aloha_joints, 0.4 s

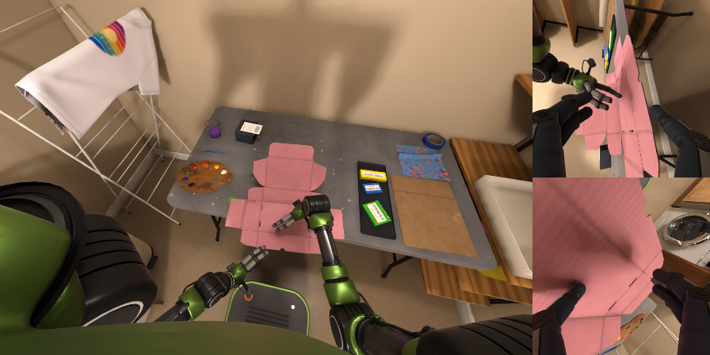R joints -20 -1 97 5 -75 -118, 434 13 810, -23 59 -78, -75 40 52, 92, tips 0 -58 145, 12 51 146, -12 51 146. L joints -34 -49 116 5 -32 -8, 269 71 829, 75 -61 -25, -20 16 -97, 79, tips 0 49 146, 12 -47 147, -12 -47 146. Torso joints 656. Base. Camera 97 17 1650, 54 11 -83, 21 -98 0
[-0.602, -0.847, 2.022, 0.089, -0.564, -0.146, 0.63, 0.000, 0.049, 0.146, 0.012, -0.047, 0.147, -0.012, -0.047, 0.146, -0.350, -0.016, 1.686, 0.082, -1.306, -2.062, 0.73, 0.000, -0.058, 0.145, 0.012, 0.051, 0.146, -0.012, 0.051, 0.146, 0.656, 0.000, 0.000, 0.000]

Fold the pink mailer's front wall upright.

[-0.610, -0.801, 1.962, 0.083, -0.554, -0.133, 0.63, 0.000, 0.049, 0.146, 0.012, -0.048, 0.146, -0.012, -0.047, 0.147, -0.350, -0.017, 1.748, 0.107, -1.394, -2.045, 0.84, 0.000, -0.069, 0.143, 0.012, 0.051, 0.146, -0.012, 0.051, 0.146, 0.656, 0.000, 0.000, 0.000]
